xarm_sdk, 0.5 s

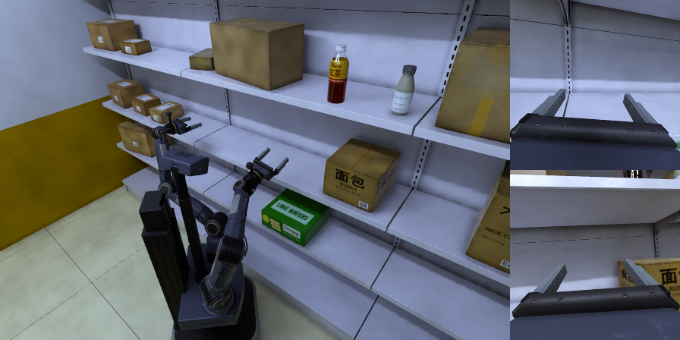R 385 158 1157, 75 55 38, 59 -81 0, 110. L -36 647 1135, 80 59 -5, 59 -81 0, 110. Camera 230 -1009 1880, 4 83 -56, 100 -8 -5
right.set_servo_cartesian([384.6, 157.7, 1157.0, -0.1, -68.0, -143.6])
right.set_gripper_position(850)
left.set_servo_cartesian([-36.3, 647.4, 1135.4, -179.4, -87.2, 35.7])
left.set_gripper_position(850)

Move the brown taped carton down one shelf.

right.set_servo_cartesian([384.5, 157.3, 1212.0, 0.0, -68.0, -143.7])
left.set_servo_cartesian([-36.5, 647.1, 1190.3, -180.7, -87.2, 37.0])
